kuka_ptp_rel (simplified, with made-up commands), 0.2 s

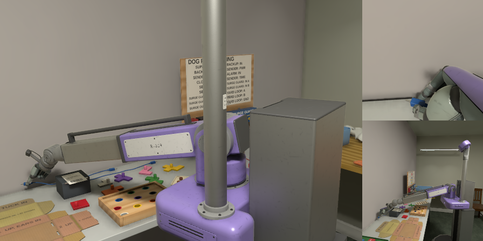R joints -9 78 288 -8 -28 63, 958 170 51, 34 51 -79, 81 -58 -2, 0, tips 16 38 122, 16 61 122, 7 33 73, -8 29 67, -17 31 59. Torso joints 686. Base. Camera -456 771 626, 63 -74 -22, -76 -64 -3

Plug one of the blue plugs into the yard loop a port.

PTP_REL {A1 1.33, A2 2.89, A3 -17.5, A4 2.55, A5 -2.74, A6 -3.21}
GRIP(0.3)
